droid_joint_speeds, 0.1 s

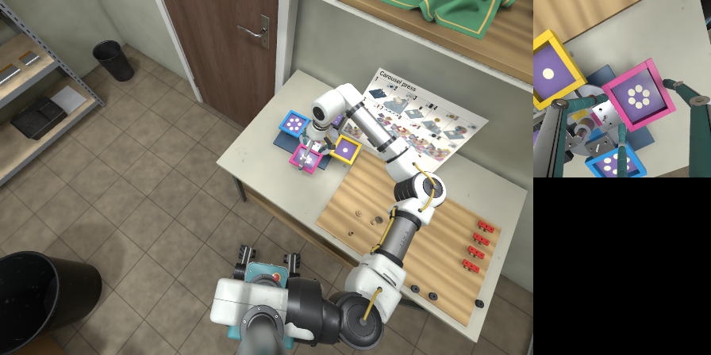R joints 93 33 -79 81 -95 98 130, 615 -106 83, 1 0 -100, -13 99 0, 97, tips 0 -35 200, 79 45 198, -33 19 200. Torso joints 260. Base. Camera 137 2 958, 35 6 -93, 16 -99 0

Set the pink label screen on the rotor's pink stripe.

[-0.02, 0.00, -0.01, 0.00, -0.01, -0.02, -0.01, 0.53, 0.000, 0.000, 0.000, 0.000, 0.000, 0.000, 0.000, 0.000, 0.000, 0.000, 0.000, 0.000, 0.00]
